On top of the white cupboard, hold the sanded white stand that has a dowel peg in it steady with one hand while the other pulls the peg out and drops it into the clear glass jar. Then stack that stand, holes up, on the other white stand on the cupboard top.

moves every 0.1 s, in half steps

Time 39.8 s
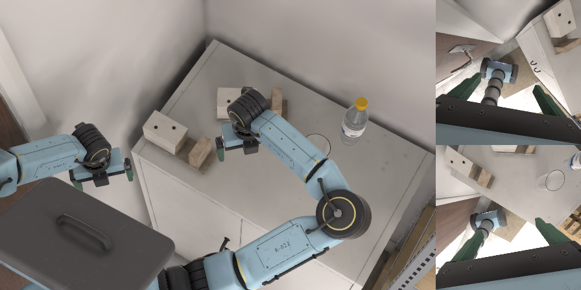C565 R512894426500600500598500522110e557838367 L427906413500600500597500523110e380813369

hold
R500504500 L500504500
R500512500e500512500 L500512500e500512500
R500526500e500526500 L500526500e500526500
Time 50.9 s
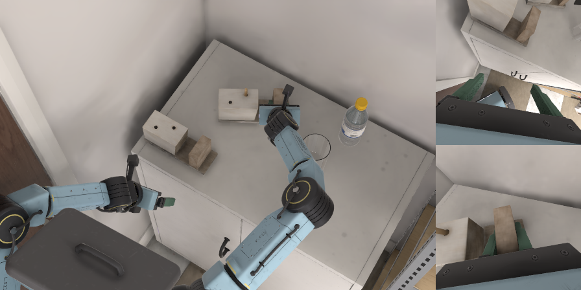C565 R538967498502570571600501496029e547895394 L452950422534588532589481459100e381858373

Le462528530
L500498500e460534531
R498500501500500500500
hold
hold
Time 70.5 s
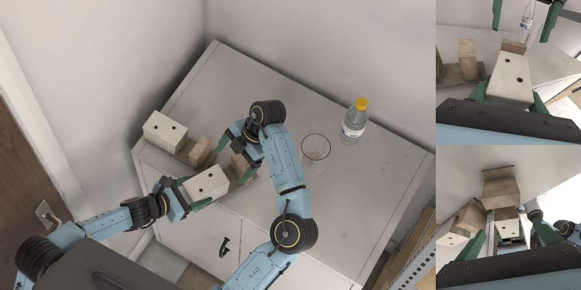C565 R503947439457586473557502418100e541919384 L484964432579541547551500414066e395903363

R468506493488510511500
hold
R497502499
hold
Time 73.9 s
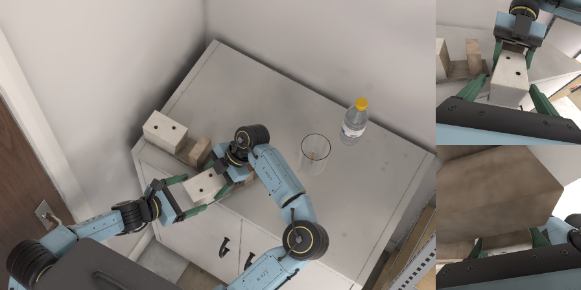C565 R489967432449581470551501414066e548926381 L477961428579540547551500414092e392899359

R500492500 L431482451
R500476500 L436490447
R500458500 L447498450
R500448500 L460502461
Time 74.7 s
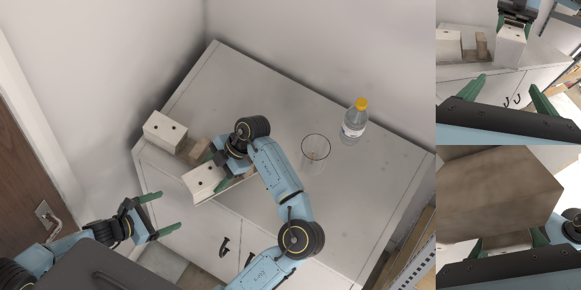C565 R489954432449581470551500414066e545921381 L462959416579540547551500414092e382890346

hold
hold
R499474503500502500500
R497450506500504500500
R488440516500512500500
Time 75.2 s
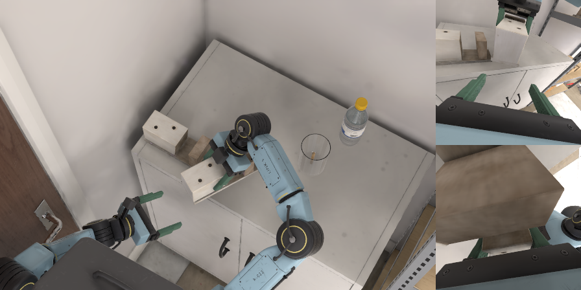C565 R489949433448581471549500413066e544919381 L462959416579540547551500414092e382890346

R478444526500522500500
R470456537500530500500
R466472542500534500500
R465486545500538500500
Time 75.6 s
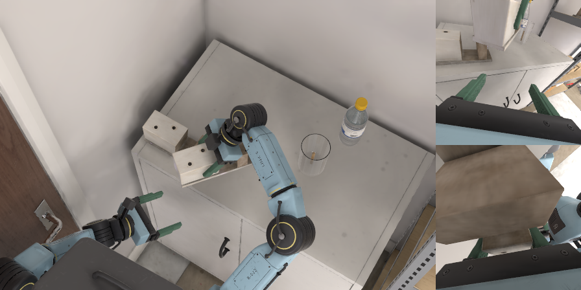C565 R483940440444581482530500405066e538914382 L462959416579540547551500414092e382890346

R465494547500538500500
R466496546500538500500
R466498546500538500500
R466498546502538499500e484494509
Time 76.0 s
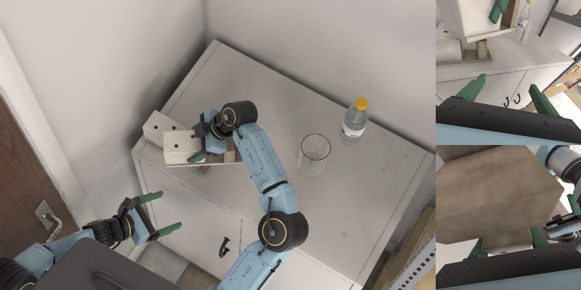C565 R476940449441581496505499400066e533911383 L462960416579540547551500414092e382890346

R466498546502538499500e488504516
R466498546500536500500e486502517
R466496546500536500500e481498515
R466496546502538499500e481500515
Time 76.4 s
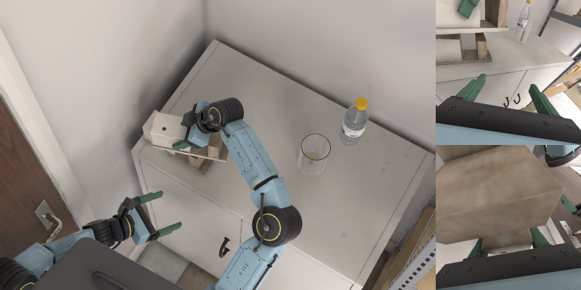C565 R468940461443581515474499403066e529911387 L462959416579540547551500414092e382890346

R470498544500538500500e482504517
R471498539501534502500e480502518
R477500533501528502500e483500514 L500500500
R485508522500518500500e490504510
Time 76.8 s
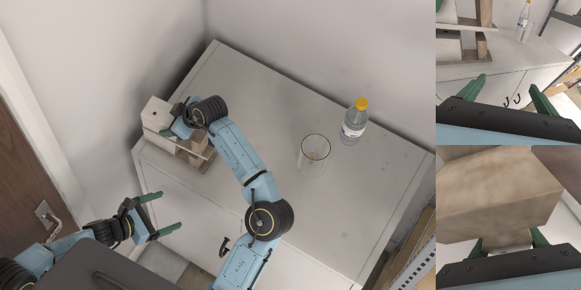C565 R462940470449581529450499413066e525911391 L462960416579540547551500414092e382890346

R491514512500510500500e498506508
R496510505
hold
R501496497502500499500
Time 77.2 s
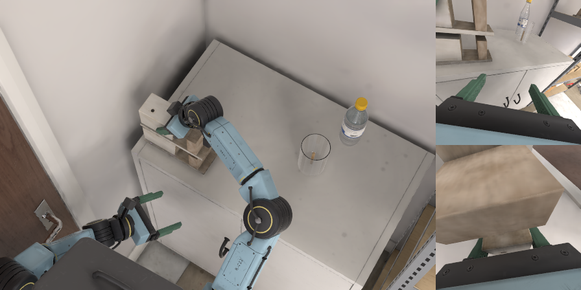C565 R460942472450581531446499416066e525912392 L462960416579540547551500414092e382890346

hold
R502498499500500500500
hold
R499502498
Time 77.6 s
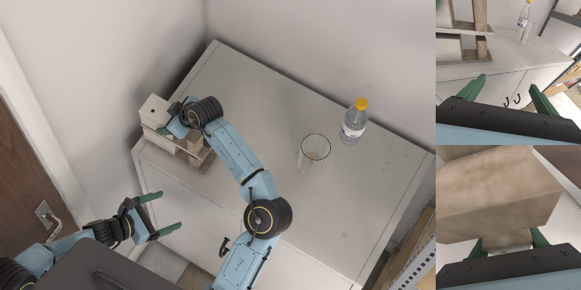C565 R460943472450581531446499416066e525912392 L462960416579540547551500414092e382890346

R498504497
R501506497
R502506499
R501508497
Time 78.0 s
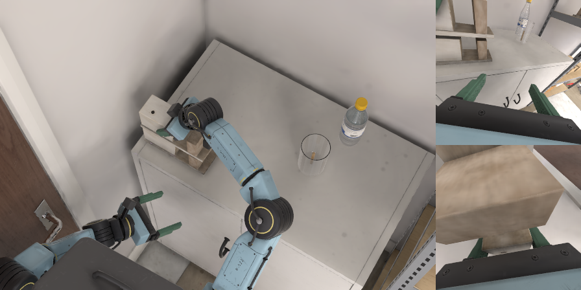C565 R460944471450581531446500416066e526912392 L462960416579540547551500414092e382890346

R499508498
R500506500
R502508499
R502508499
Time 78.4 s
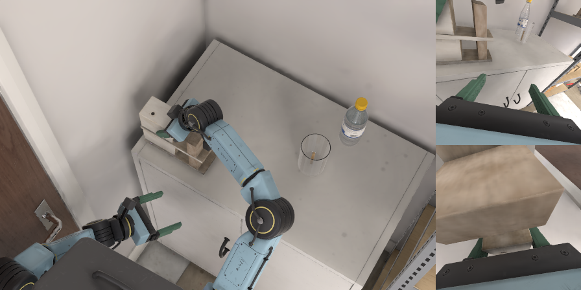C565 R460946471450581532446500416066e526913392 L462960416579540547551500414092e382890346

R500496500
R500496500
hold
hold
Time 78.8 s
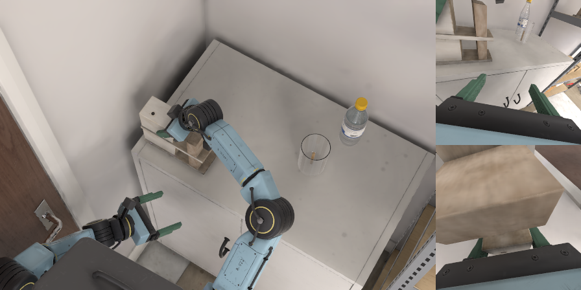C565 R460946471450581531446500416066e526913392 L462960416579540547551500414092e382890346

hold
hold
R501498497
R501502497500500500526
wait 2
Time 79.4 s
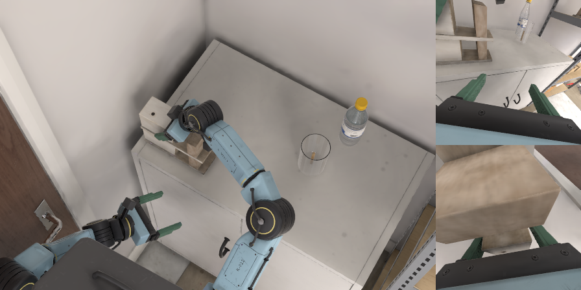C565 R460946471450581532446500416091e526913392 L462959416579540547551500414092e382890346

hold
R500498500
R507480496
R514458492
